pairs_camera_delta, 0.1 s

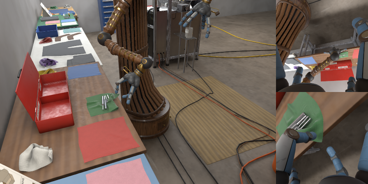R -123 13 1450, -64 75 16, 69 47 56, 48, tips 0 -34 179, 146 0 158, 0 33 179, -144 0 160. L 385 -435 1419, -31 82 47, 70 54 -47, 195, tips 0 110 179, 146 0 157, 0 -110 179, -146 0 157. Base. Camera 1599, -3 -86 -51

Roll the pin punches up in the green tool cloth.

R: position x=-9 y=+1 z=-1 grip=+4 thumb thumb_x=+0 thumb_y=-1 thumb_z=+0 index index_x=+1 index_y=+0 index_z=-1 middle middle_x=+0 middle_y=+1 middle_z=+0 ring ring_x=-3 ring_y=+0 ring_z=-3 | L: position x=+0 y=+0 z=+0 thumb thumb_x=+0 thumb_y=+0 thumb_z=+0 index index_x=+0 index_y=+0 index_z=+1
